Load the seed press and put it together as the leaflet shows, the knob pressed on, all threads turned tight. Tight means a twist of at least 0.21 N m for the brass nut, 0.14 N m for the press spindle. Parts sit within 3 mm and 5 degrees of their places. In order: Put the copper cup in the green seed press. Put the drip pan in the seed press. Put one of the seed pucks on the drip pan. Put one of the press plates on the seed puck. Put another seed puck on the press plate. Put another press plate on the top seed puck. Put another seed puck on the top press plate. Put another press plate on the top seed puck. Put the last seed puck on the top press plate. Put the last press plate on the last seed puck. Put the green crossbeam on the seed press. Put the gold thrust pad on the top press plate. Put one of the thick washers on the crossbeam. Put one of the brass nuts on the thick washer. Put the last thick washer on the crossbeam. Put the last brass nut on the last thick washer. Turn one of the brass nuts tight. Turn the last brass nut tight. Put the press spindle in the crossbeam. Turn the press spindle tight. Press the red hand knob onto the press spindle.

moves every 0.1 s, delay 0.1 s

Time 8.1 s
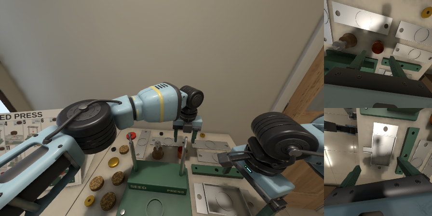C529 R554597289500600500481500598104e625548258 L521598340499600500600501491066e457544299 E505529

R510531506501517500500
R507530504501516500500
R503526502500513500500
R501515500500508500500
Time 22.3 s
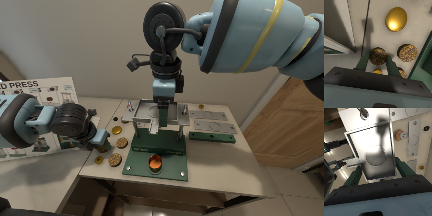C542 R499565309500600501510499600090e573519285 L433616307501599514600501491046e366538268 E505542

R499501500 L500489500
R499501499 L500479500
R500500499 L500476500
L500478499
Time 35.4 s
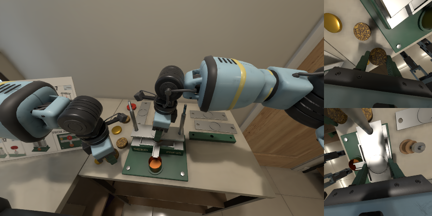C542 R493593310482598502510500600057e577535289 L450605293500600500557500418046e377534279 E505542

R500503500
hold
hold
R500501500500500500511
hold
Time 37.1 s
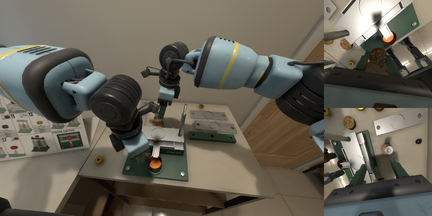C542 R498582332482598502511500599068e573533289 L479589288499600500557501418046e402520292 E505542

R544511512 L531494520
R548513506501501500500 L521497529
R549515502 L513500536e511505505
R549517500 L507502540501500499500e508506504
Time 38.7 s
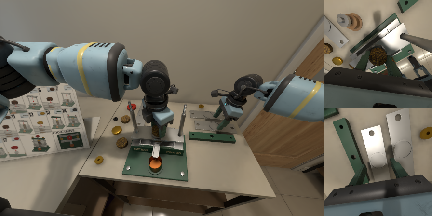C542 R565607336482598503514499599068e616548269 L493590311500600501557500418046e418524298 E505542

R500500500
R500505500 L500502501
R500514500 L500505501
R499519500 L499507501
R499519500 L500507500
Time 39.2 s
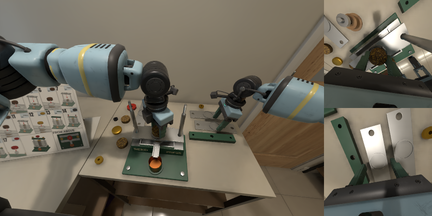C542 R565610336482598503514499599068e616549269 L493591311500600501557500418046e418524298 E505542

R500513500 L500505500
R500506500
hold
hold
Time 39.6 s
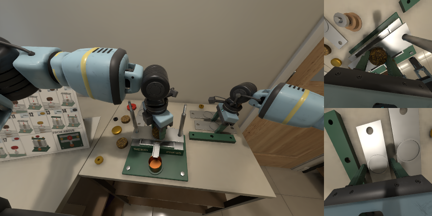C542 R565616336482598503514499599068e616552270 L493593311500600501557500418046e418525299 E505542

R500500500500500500475
hold
hold
hold
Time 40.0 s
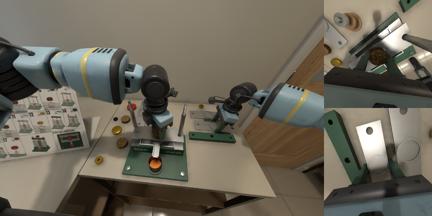C542 R565616336482598503514499599057e616552270 L493593311500600501557500418046e418525299 E505542

R500498500
R500489500
R500479501
R500475501
R500477500
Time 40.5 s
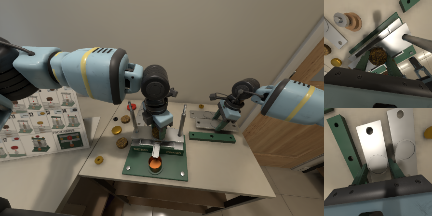C542 R565610336482598503514499599057e616550269 L493593311500600501557500418046e418525299 E505542

R500485500
hold
hold
hold
L500501500500500500511
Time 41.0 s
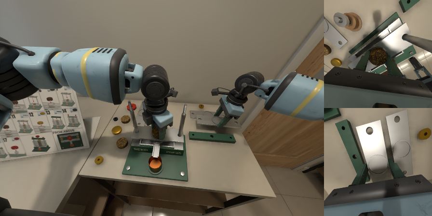C542 R565605336483598503514499599057e616548269 L493593311500600501557500418046e418525299 E505542

hold
hold
hold
L500493500
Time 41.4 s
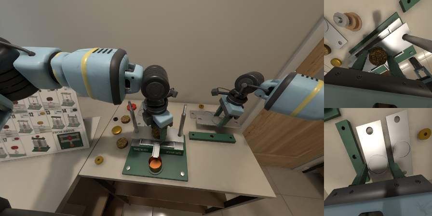C542 R565605336482598503514499599057e616548269 L493593311500600501557500418057e418525299 E505542

L500481500
R496495499 L498473503
R488487499 L494470508
R477477500e491485507 L489475514499501501507
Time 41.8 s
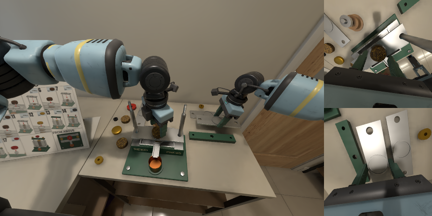C542 R565605336482598503514499599057e616547269 L492586311500600501557500418057e417523298 E505542

R468468500 L484485521499502502500e495495497
R464464500500499500500 L480498528499503502500e494501499
R462463500 L476508534498504503500
R462464499 L472516537498504503500
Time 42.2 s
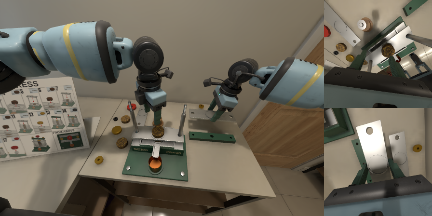C542 R552592336482598503513499599057e610540274 L486579320498600499555500416064e414521296 E505542

R462464498 L471519536499504503500
R462464495 L470521533499504503500
R463464491500499500500 L468523529499504503500
R463465488 L465524525499503503500e491511500
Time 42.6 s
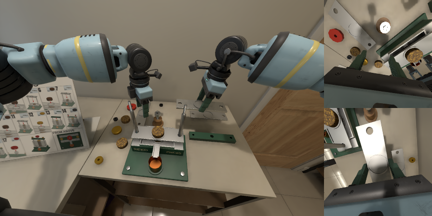C542 R535577334482598503513499599057e600532279 L473587335494600496549500413064e412528298 E505542

R463466484 L462525520499503503500
R465467481e479477502 L462525516499504503500
R465467478 L462526512499504503500
R465469477500499500500 L468525508499503502500
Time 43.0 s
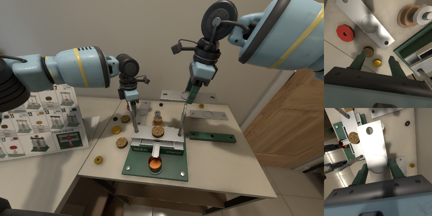C542 R519561327482598503512499599057e590523281 L457598345489599494544500410064e406533297 E505542

R465470476 L478521506500502501500
R465471476 L489512504
R466476476 L496505501
R471485480500499501500
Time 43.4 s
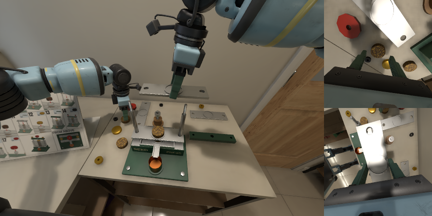C542 R504549317483598503511499599057e580515282 L447607347487599494541500409064e402538296 E505542

R478498485
R487511491
R494520496
R498518499
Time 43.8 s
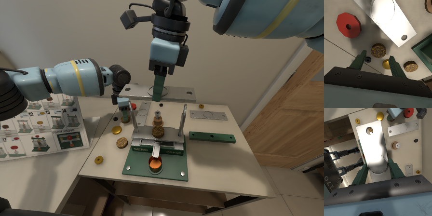C542 R494547310482598502510499599057e574513282 L447607347487599494541500409064e402538297 E505542

R500509500
hold
hold
R500503500 L500509499
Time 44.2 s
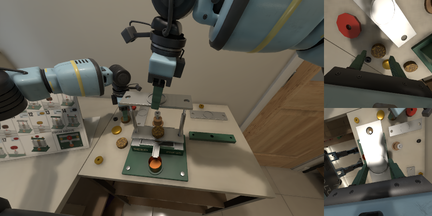C542 R493552310482598502510500599057e574515283 L447607347487599494541500409064e402538296 E505542

R500508500500500499500 L499517499
R500515500 L499519500
R500520500 L500516501
R500520500 L500510500
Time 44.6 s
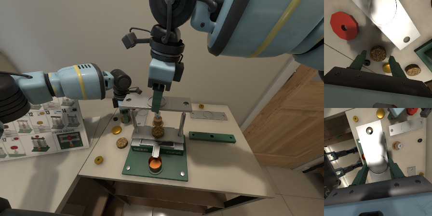C542 R493556310483598502510499599057e574516284 L447613347487599494541500409064e402541297 E505542

R500517500e504505501 L500503500500499500480
R500511500
R500504499 L500500499500500500500
R500501500
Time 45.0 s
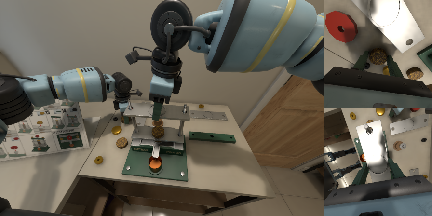C542 R493564310483598502510499599057e575519285 L447615347487599494542500409047e402542297 E505542

R501501500 L500500500500500500497
R501502500
R500502501 L500498500
R500501500 L500489500e500491499
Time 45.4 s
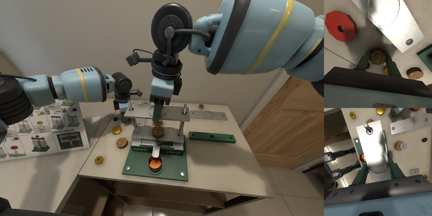C542 R493565310483598502510499599057e576520285 L447615347487599494542500409046e402542297 E505542

R500501499 L500479500
L501476500
R500500500 L500478500
L500486500
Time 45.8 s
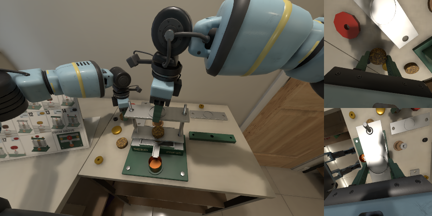C542 R493565310483598502510499599057e576520285 L447608347487599494542500409046e402538297 E505542

hold
hold
hold
R500511500
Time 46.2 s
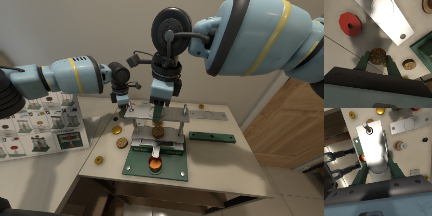C542 R493565310483598502510500599057e576520285 L447605347487599494542500409046e402537296 E505542

R500524500
R500533500
R500535500
R500534499
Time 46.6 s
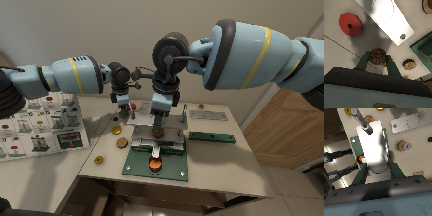C542 R493577310483598502510500599057e577525286 L447605347487599494542500409046e402537296 E505542

R500529499
R500520500
R500511500
R500504500
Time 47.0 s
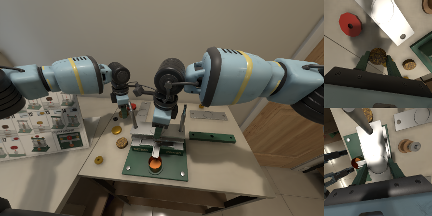C542 R493588310483598502510499599057e577531288 L447605347487599494542500409046e402537296 E505542

hold
hold
R500501500500500500511
hold
hold
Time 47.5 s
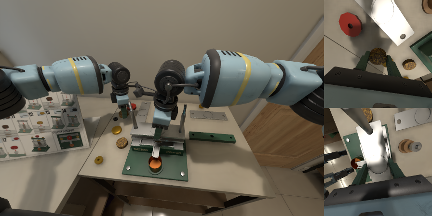C542 R493588310482598502510499599063e577532288 L447605347487599494542500409046e402537296 E505542

hold
R500493500
R500480501e499487497
R500472507e497485497
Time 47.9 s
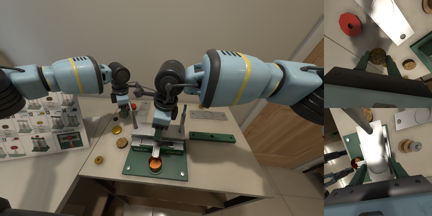C542 R493587310482598502510499599068e577532288 L447605347487599494542500409046e402537296 E505542

R501472516e494487498
R502479528
R503489540
R508497544
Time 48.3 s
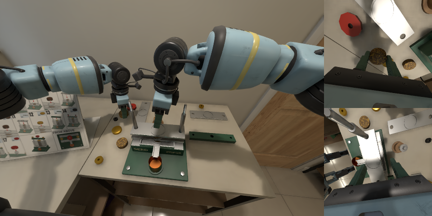C542 R494577317482598502510499599068e575526288 L447605347487599494542500409046e402537296 E505542

R517503538
R528508528 L505496498
R539512518 L513491496
R546515513 L524484494
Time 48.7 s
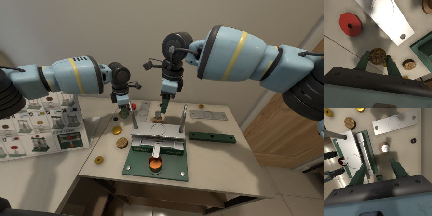C542 R501577333482598502510500599068e574530288 L447604347487599494542500409046e402537296 E505542

R548517511 L534479491e520488506
R548519512500499500500 L539476487e523485505
R548520514 L539476483e521485503
R546521517 L537476478e520484502
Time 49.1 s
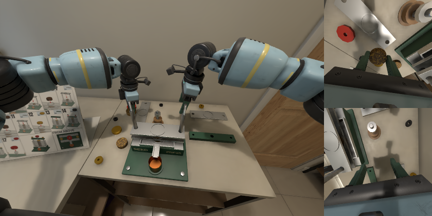C542 R521584339482598502510499600068e588535286 L461596343487599494542500409046e409532298 E505542

R545522519 L535477474
R544522519 L532479470
R544522519 L530481466
R544523519 L529482464
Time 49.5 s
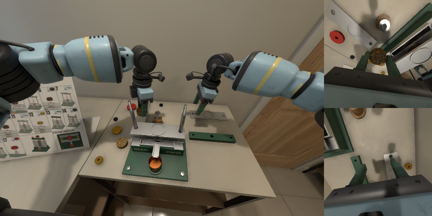C542 R541594347482598502509499600068e596541283 L476586332487599494542500409046e417526298 E505542

R543523519 L528483462e513485497
R537521516 L525489465e514488498
R525517511 L521496470e513492499
R513511507 L515504479
